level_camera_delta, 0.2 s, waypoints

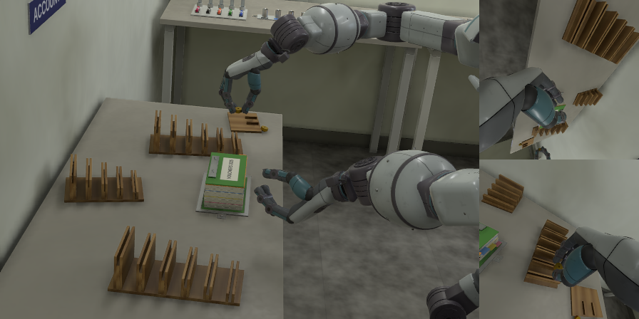R 62 772 2008, -1 100 0, -99 -1 15, 13, tips 22 40 153, 34 74 155, 8 74 154. L 124 757 1503, -77 -12 63, 19 -98 4, 22, tips 21 -37 153, 30 -80 155, 6 -79 155. Base. Camera 907, 4 42 91, 100 -8 0

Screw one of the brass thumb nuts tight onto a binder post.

R488500441500498500487t502510497i499494498m500496499 L500500500500500500500t500500500i500500500 B500500500
